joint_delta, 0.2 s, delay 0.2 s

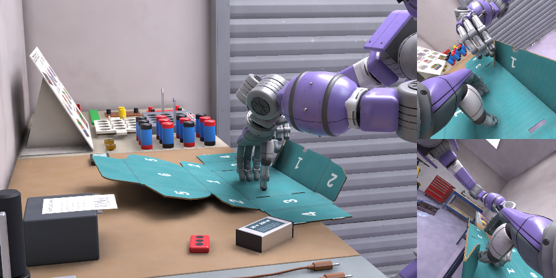R joints 74 49 -40 107 121 -55 -58, 472 -52 900, 4 61 -79, 5 79 61, 49, tips 14 16 124, 21 79 126, 4 79 125, -12 80 122. L joints 112 33 -81 84 105 -64 -45, 550 29 837, 1 -1 -100, 0 100 -1, 54, tips 14 -9 125, 21 -78 126, 4 -79 125, -12 -77 122. Torso joints 311. Base. Camera 945 1240 1197, -22 -95 -21, -97 23 -1

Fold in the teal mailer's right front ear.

R529505545395554397452501t502499500m500499500r500500500 L489498495491497503490482t502485499i500503500m500504500r500500500 B500500500
